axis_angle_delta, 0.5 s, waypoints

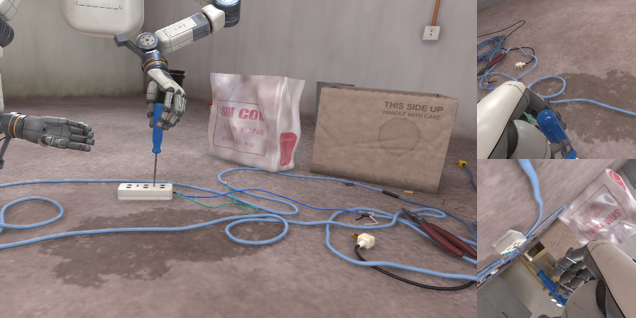R 391 -25 122, 74 67 3, -64 72 -28, 50, tips 15 14 124, 21 79 125, 4 79 125, -12 80 122, -27 82 109. L 439 166 189, 29 -22 -93, -72 -69 -6, 11, tips 15 -34 123, 20 -59 126, 4 -61 124, -13 -52 122, -28 -55 109. Camera 1246 157 329, -93 25 -26, 24 97 7

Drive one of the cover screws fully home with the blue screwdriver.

right position: 0.0 0.0 0.0; gripper: 5.0; thumb: 0.0 0.0 0.0; index: 0.0 0.0 0.0; middle: 0.0 0.0 0.0; ring: 0.0 0.0 0.0
left position: 0.2 -0.6 -0.2; rotation: 0.00 0.00 -1.00 57.1; gripper: 0.1; thumb: 0.1 -2.9 -1.3; index: 0.0 1.7 -0.7; middle: 0.1 1.6 -0.8; ring: 0.0 0.0 0.0; little: 0.0 -0.1 0.0
